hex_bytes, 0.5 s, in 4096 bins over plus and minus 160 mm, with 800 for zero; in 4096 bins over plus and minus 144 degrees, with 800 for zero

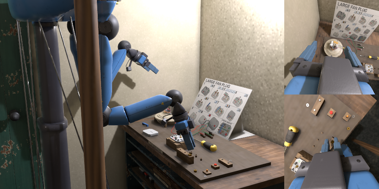R 202 539 1309, 32 94 -12, -35 0 -94, 18. L 53 290 1890, 70 64 32, 41 0 -91, 94. Base. Camera 638, 0 23 97, 100 2 0

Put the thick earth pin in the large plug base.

7A98008E6800800800CFB800800800800800800000800800800
